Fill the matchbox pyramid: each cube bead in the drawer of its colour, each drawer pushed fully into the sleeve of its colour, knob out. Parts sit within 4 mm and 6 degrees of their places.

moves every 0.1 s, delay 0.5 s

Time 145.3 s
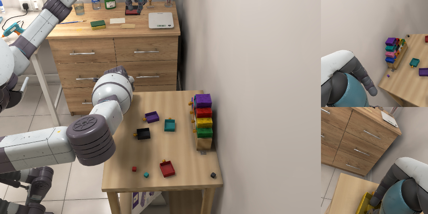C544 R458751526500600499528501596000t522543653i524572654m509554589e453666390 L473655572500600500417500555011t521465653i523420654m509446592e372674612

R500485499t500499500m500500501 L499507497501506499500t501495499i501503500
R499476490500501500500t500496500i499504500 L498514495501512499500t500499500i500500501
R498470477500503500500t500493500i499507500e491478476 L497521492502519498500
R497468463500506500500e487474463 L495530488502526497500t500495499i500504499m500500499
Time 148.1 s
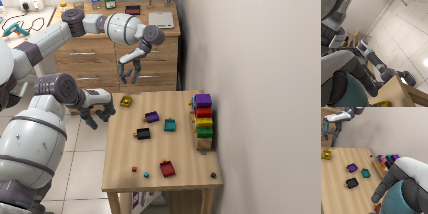C544 R450684423500600499574501568012t522535654i523581655m509554593e405668300 L463736541494592462599509506007t521462653i523422655m509446593e394689604

R496472450499507501500
R496474454499507500500e487507493
R497480465499506500500
R499487477
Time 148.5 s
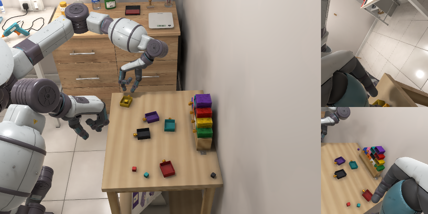C544 R449674405500600500580500560012t522535654i523581655m509554593e393672292 L462744538484591462598509481007t521462653i523422655m509446593e400681599

R500493490499502501500
R500498497
hold
hold
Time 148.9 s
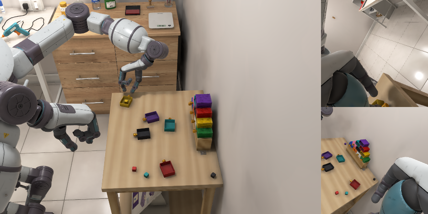C544 R448661383500600500586500551012t522535654i523581655m509554593e383674287 L461745538483591462597509478007t521462653i523422655m509446593e401681598

L500504499
L500509497
L501514497
L501515497t500499500i500503500e503502498
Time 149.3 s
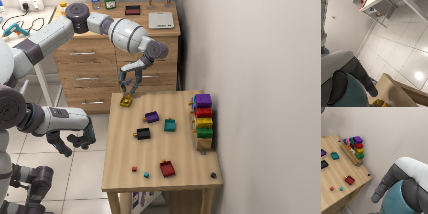C544 R447656375499600499589501546012t522535654i523581655m509554593e382675286 L462745538483591462597509478007t521462653i523422655m509446593e401681598

L501513498t500496500i501506500
L500510498
L500506499t500496500
L499503500i500504499m500500499
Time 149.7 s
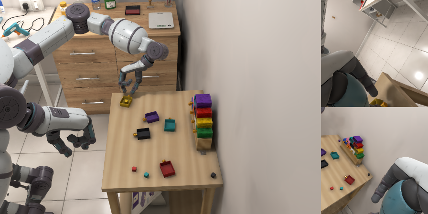C544 R447656375499600499589501546012t522535654i523581655m509554593e382675286 L462747537483591462597510478007t521462653i523422655m509446593e401682598

Lt502493498i501509497m500500497
L499502500t502488496i502514495m500501496
L500498500501500500500t503487496m500500496
L500493500t503487496i502513496m500500496
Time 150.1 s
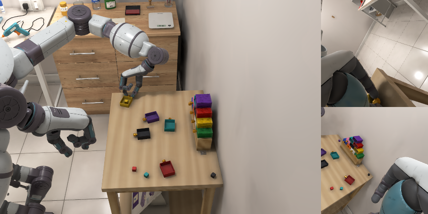C544 R447656375499600499589501546012t522535654i523581655m509554593e382674286 L462752536482591462597510478002t521459653i524426655m509446593e402683597

L499488499501500500500t503489497i502511497m500500496
L499487500t502493498i501506498m500500496
R500500500 L500491500t502495499i501505499m500500496
Lt501495499m500500496
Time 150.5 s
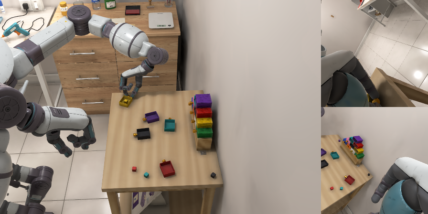C544 R447656375499600499589501546012t522535654i523581655m509554593e382675286 L462752536483591462597509478000t520458653i524429655m509446591e402683597

Lm500500496
Lm500499497
L500499500
L500494500499499501500
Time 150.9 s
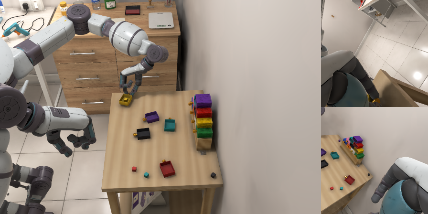C544 R447656375499600499589501546012t522535654i523581655m509554593e382675286 L462748536483592463597509479000t521457653i524429655m509446585e401682598

L502489498499498501500e500494499
L505488493499495501500e501493498
L509490486499490501500e504494496
L514492477499483501500
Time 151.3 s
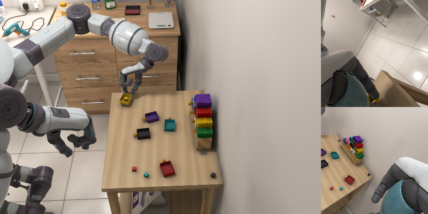C544 R447657375499600499589501546012t522535654i523581655m509554593e382675286 L462748536483591463597509479000t521458653i525429655m509446580e402682598

L519490469500477500500
L523489462500472500500t501493498i501507498m500499499e506497495
L526488457499468500500t501491498i501508497e505494496
L528487455499466499500t501490497i501509496e502495498
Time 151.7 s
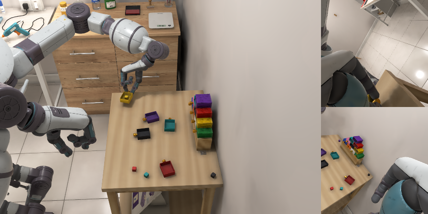C544 R447656375499600499589501546012t522535654i523581655m509554593e382674286 L463744535484591462598510482001t521458653i525429655m509445580e402680597

L528487454499466499500t501488496i501511496e499502500
L528487454499466499500t502487496i502512496e500507501
L527488453499466499500t502487496i502513496e502503499
L528487453499466499500e501502499
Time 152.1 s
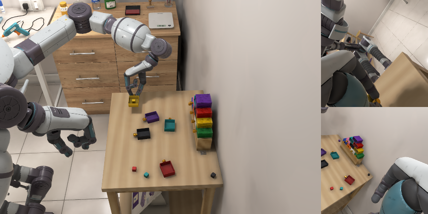C544 R447656375499600499589501546012t522535654i523581655m509554593e382675286 L469740525493591459599511507001t521458653i525429655m509445580e405679595

L528486452498466498500
L528488452498466498500
L528487452499466498500e508477487
L527487455499468498500e510466481
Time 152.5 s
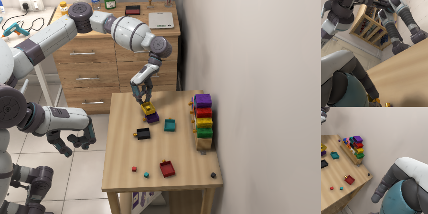C544 R447656375499600499589501546012t522535654i523581655m509554593e382675286 L484735504515591462581510558000t521457653i524429655m509444579e406678593

L526488460498472498500e511463477
L528491470498480499500e513472476
L530495482498487499500e514484478
L527499492499493499500
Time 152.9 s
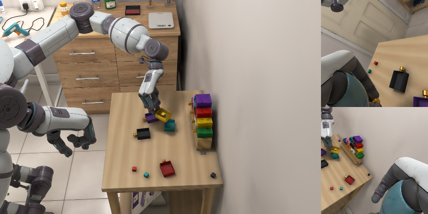C544 R447656375499600499589501546012t522535654i523581655m509554593e382675286 L497730485532591474544510589000t521457653i524429655m509444579e409676591

L519500498
L510500500t502490497i502511496
Lt501494499i501507498m500500499
Lt501495499i501505499
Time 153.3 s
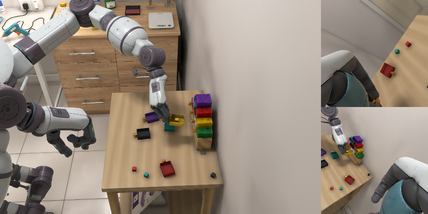C544 R447656374499600499589501546012t522535654i523581655m509554593e382674286 L508725470539591487509510599000t521457653i524429655m509444579e415662581

L499500500m500500501
L500500500500499499500i501505498m500500501
L503500500500498500500
L505499499500498501500
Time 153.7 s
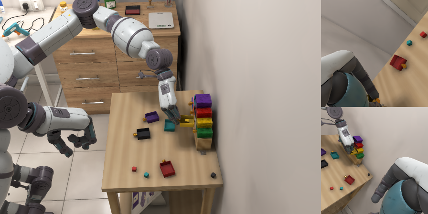C544 R447657375499600499589501546012t522535654i523581655m509554593e382675286 L518725467540591490500511599000t521457653i524429655m509444579e419662576

L506500499
L506500499
L504500502
L503500504501499500500
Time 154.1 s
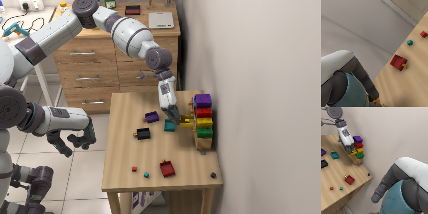C544 R447656375499600499589501546012t522535654i523581655m509554593e382675286 L518724467541591490500511599001t521458653i524428655m509444579e419662576

L502500501500495500500
L503499495500492500500e500494497
L502500495
L501500498500498500500
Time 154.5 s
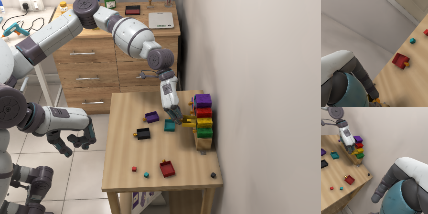C544 R447657375499600499589501546012t522535654i523581655m509554593e382675286 L520724467540591490498511599001t521458653i524428655m509444579e420662575

hold
hold
L504501498501498499500
L509502497502496498500e505499493
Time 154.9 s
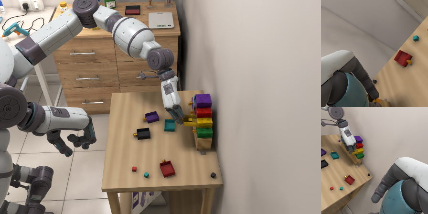C544 R447656375499600499589501546012t522535654i523581655m509554593e382674286 L521724467540591493492511599001t521458653i524428655m509444579e420660574

L515501497e508507493
L518501499e510512493
L519500501500499500500
L518500501
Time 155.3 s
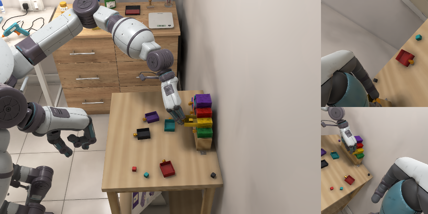C544 R447656375499600499589501546012t522535654i523581655m509554593e382675286 L522724466540591494490511599001t521458653i524428655m509444579e420660574

L514500500
L511500499t501496499i500504499
L508500500t500499500i500501500
L505501501t500501500i500499500
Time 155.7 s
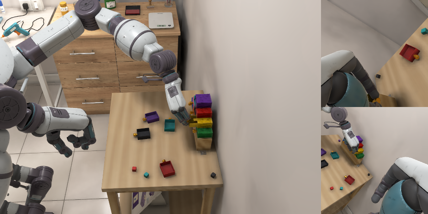C544 R447656374499600499589501546012t522535654i523581655m509554593e382675286 L527725466542591497486509599001t521458653i524428655m509444579e423662571

hold
Lt500501500i500499500
Lt500501500i500499500
Lt500504500i500497500
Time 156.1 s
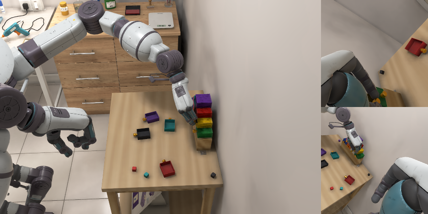C544 R447656375499600499589501546012t522535654i523581655m509554593e382675286 L533725466542591497486509599001t521458653i524428655m509444579e426665568

Lt500507500i499493500m500501503
Li499491500m500502505
Lt500503500i498492500m500503506
Lt500499500i498494500m500500508
Lt500499500i498495500m500499508
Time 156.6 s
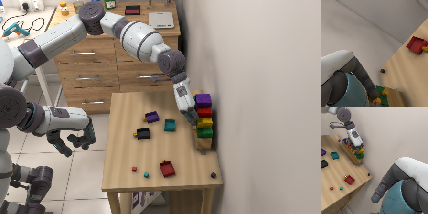C544 R447656375499600499589501546012t522535654i523581655m509554593e382675286 L535725466542591497486509599003t521459653i524427655m509444579e427665567

hold
R501501501 L500499500
R502506503500501500500 L494498500i499497501m499500501
R504513507500503500500 L486497501e492490507
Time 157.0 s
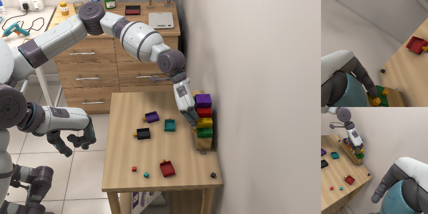C544 R447656375499600499589501546012t522535654i523581655m509554593e382675286 L535725466542591497486509599011t521465653i524421654m509446583e427665567

R508526515500505500500 L478492509500498501500i500502500m500500501
R512536522500508500500 L473484520500495502500i500504500
R514545527500510500500 L473477533500493504500e473491529
R516548529500510499500 L476472542500491506500i500502500e472505534
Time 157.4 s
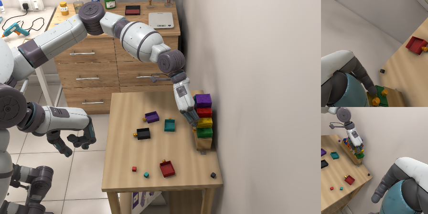C544 R447657375499600499589501546012t522535654i523581655m509554593e382675286 L534725466542591497486509599012t521464653i523418654m509446592e427665568

R516550529500510499500 L478470547500490506500e473515535
R516550529500511500500 L479470548500489506500e472514533
R516550529500511500500 L479469547499489506500e473512529
R516551529500511499500 L478469547499489507500e474512526
